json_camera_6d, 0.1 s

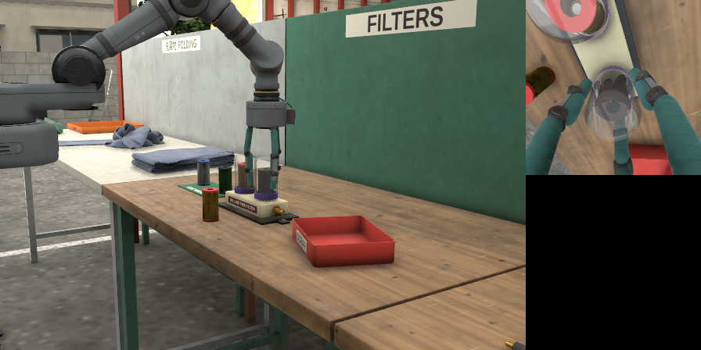R 8 14 1393, 0 98 18, 58 -15 80, 63. Camera 357, 0 -98 -18
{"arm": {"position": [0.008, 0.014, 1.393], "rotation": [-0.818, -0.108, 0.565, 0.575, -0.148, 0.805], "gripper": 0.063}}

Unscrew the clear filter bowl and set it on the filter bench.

{"arm": {"position": [0.008, 0.014, 1.393], "rotation": [-0.818, -0.107, 0.565, 0.575, -0.148, 0.804], "gripper": 0.046}}
